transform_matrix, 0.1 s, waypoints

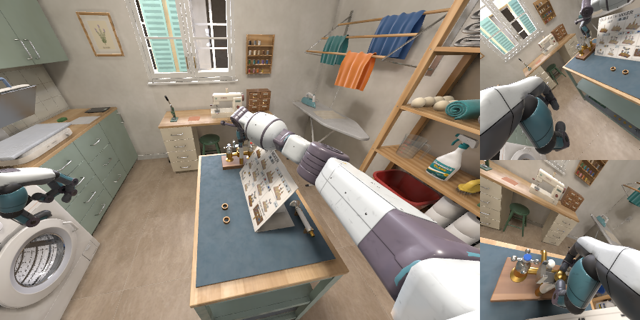R 980 -191 188, -1 0 -100, 90 -43 0, 9, tips 24 36 133, 26 76 135, 9 56 79. L 483 421 343, -1 0 -100, -95 30 1, 17, tips 24 -32 133, 25 -85 135, 8 -54 93. Base. Camera 124 -16 707, 79 -15 -59, -18 -98 0
right matrix: 0.428 0.904 -0.006 0.980 0.904 -0.428 -0.003 -0.191 -0.005 -0.004 -1.000 0.188; gripper: 0.009; thumb: 0.024 0.036 0.133; index: 0.026 0.076 0.135; middle: 0.009 0.056 0.079
left matrix: -0.305 -0.952 -0.007 0.483 -0.952 0.305 -0.001 0.421 0.003 0.006 -1.000 0.343; gripper: 0.017; thumb: 0.024 -0.032 0.133; index: 0.025 -0.085 0.135; middle: 0.008 -0.054 0.093
base: 0.000 0.000 0.000

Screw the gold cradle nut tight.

right matrix: 0.400 0.916 -0.005 0.981 0.916 -0.400 -0.005 -0.192 -0.007 -0.003 -1.000 0.189; thumb: 0.024 0.035 0.133; index: 0.026 0.076 0.136; middle: 0.009 0.056 0.078
left thumb: 0.024 -0.033 0.133; middle: 0.009 -0.054 0.092
base: 0.000 0.001 -0.001
